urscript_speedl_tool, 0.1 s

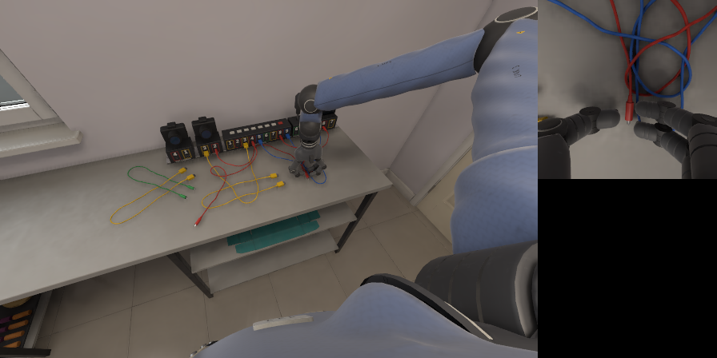R 166 689 627, 9 99 4, 98 -10 18, 18, tips 0 -21 159, 15 19 160, -15 20 160. Base. Head -19 49. Camera 709, 0 76 66, 100 0 0

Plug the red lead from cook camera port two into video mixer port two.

speedl(in_tool([-0.004, -0.005, 0.034, 0.05, -0.01, -0.01]), a=5)
rq_move(226)
set_thumb([0.000, 0.000, 0.000])
set_index([0.000, 0.000, 0.000])
set_middle([0.000, 0.000, 0.000])
set_base([0.000, 0.000, 0.00])
set_head([0.00, 0.00])
